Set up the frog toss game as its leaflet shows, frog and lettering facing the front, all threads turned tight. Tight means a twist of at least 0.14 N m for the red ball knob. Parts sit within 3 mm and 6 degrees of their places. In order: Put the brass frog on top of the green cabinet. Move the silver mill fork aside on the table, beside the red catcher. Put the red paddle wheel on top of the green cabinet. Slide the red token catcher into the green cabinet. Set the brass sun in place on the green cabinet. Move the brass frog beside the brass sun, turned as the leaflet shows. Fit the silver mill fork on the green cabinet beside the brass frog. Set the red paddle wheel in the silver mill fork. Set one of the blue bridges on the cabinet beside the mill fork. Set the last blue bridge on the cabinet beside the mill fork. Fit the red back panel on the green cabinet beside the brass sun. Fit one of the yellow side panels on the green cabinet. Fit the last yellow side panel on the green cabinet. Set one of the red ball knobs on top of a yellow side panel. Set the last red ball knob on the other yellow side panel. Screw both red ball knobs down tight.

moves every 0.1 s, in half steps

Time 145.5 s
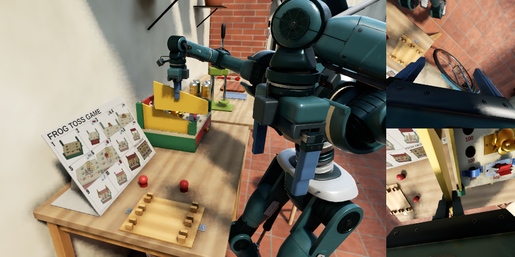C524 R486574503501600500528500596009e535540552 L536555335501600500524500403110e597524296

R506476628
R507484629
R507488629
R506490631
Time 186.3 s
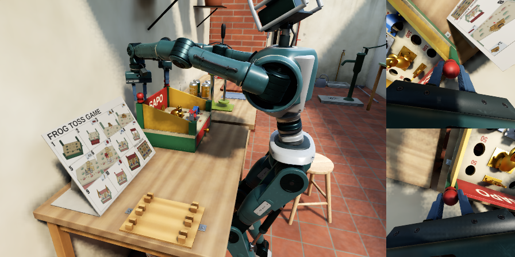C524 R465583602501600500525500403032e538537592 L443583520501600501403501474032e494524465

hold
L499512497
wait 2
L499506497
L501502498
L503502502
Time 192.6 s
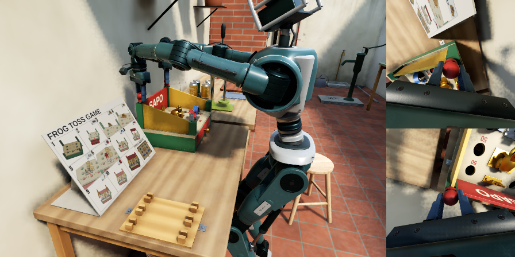C524 R465583602501600500525500403032e538537592 L444583521502600500446501584032e493526464

L501508503500620500500e501504506
L500510500501620498500
L498510499501620498500
L498510499501620498500
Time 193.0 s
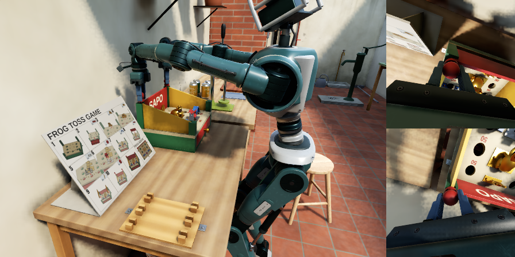C524 R465583602501600500525500403032e538537592 L444583521501600499528501596032e494527465

L500510500500620500500
L500510500500620500500
L502510501501620498500
L502510501499620497500
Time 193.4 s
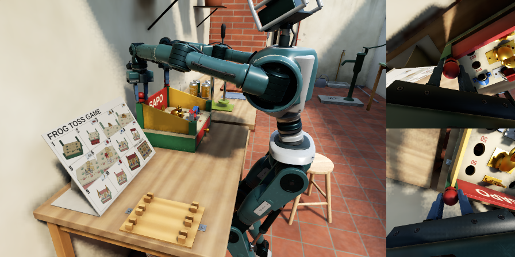C524 R465583602501600500525500403032e538537592 L444583521499600499591501542032e493527464

L503510499501620498500
L503510499501622498500
L503510499500622500500
L501508498498620499500
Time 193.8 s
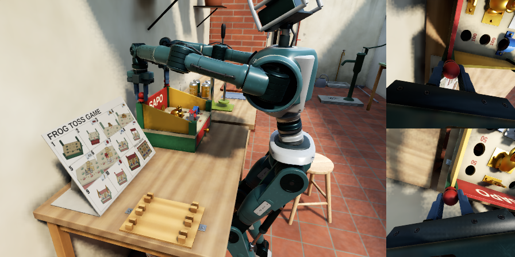C524 R465583602501600500525500403032e538537592 L444583521498600500591502459032e492528461

L501508498498620499500
L499508497498620499500
L498506499500620500500e498504496
L498506499500620500500
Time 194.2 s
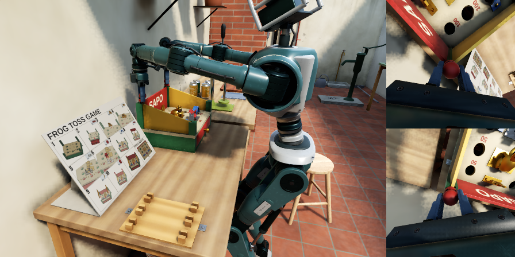C524 R465583602501600500525500403032e538537592 L444583521499600501529501404032e491529461

L498506499500620500500
L499506497500616500500
L498500499500596500500
L498494499500570500500
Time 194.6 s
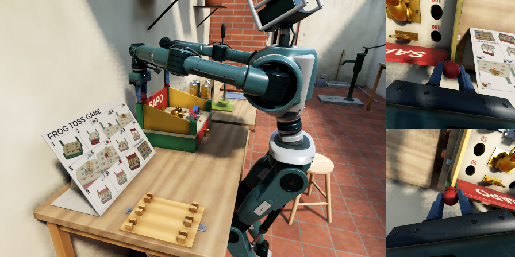C524 R465583602501600500525500403032e538537592 L444583521500600502457502410032e491530460

L500492500500538500500
hold
hold
hold
L501488498
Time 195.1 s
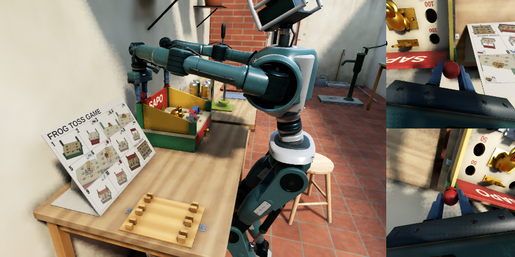C524 R465583602501600500525500403032e538537592 L444582521500600502448502415032e491530460

L503478499
L503482499
hold
hold
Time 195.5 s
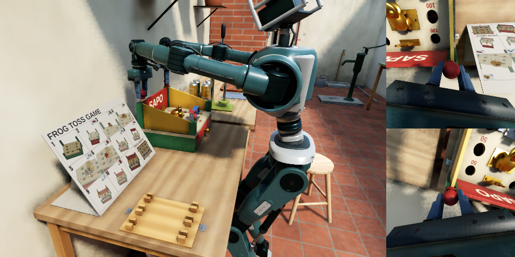C524 R465583602501600500525500403032e538537592 L445580521500600502448502415032e491529461

L499498497500478500500
L499498497500450500500
L500498500500418500500
L502500501500396500500
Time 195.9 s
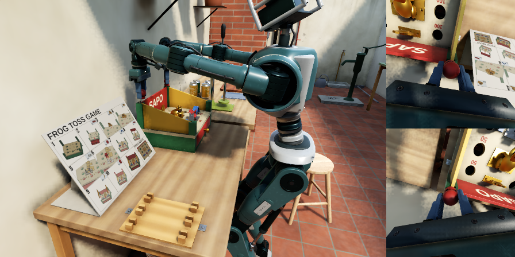C524 R465583602501600500525500403032e538537592 L444579521500600502469501405032e492529461

L500500500500386500500e504490505
L500500500503384499500
L499498502502382501500
L498500499500382500500
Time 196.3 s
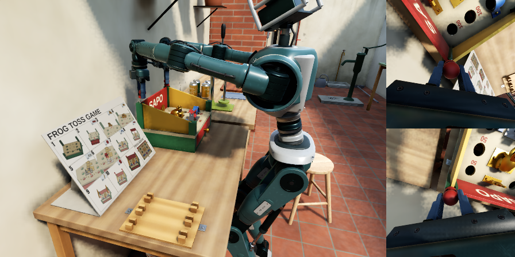C524 R465583602501600500525500403032e538537592 L444580521499600501557501418032e492527461

L498498499500382500500
L498498499500382500500
L500498500500382500500
L498500499500380500500
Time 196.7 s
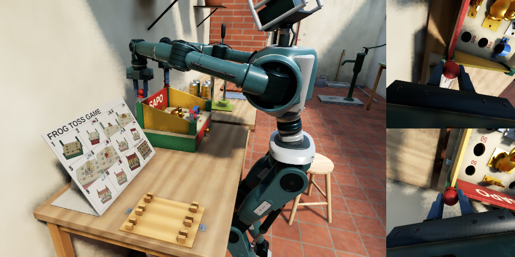C524 R465583602501600500525500403032e538537592 L444579521499600499599501489032e493527464

L499500497502382501500
L499500497502382501500
L499498497500382500500e506492509
L501498498500380500500
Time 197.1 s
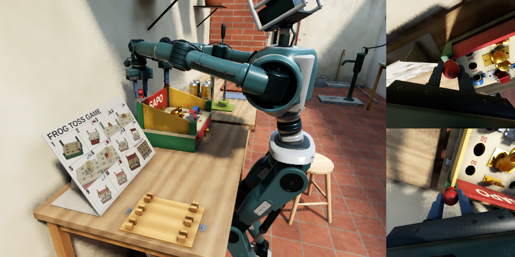C524 R465583602501600500525500403032e538537592 L444579521500600499573501568032e494526465

L499498497500382500500
L500500496500382500500
L502500497500382500500
L502498497500382500500
